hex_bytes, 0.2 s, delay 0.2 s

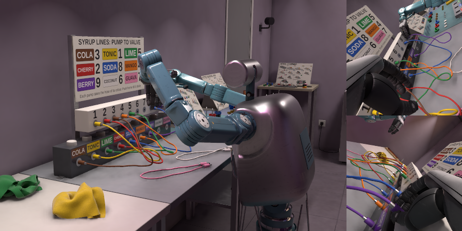R -67 322 2086, -24 90 -35, -40 -42 -81, 9, tips 18 34 124, 23 59 126, 6 58 126. L -83 232 1516, 0 98 20, 17 19 -97, 25, tips 15 -27 124, 24 -67 126, 6 -67 125. Base. Camera 520, 0 18 98, 100 0 0

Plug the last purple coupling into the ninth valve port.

7FE7F97FC800800800FFF81C802800808811807800800800800800800800800800BDC800800800800800800800800800800800800
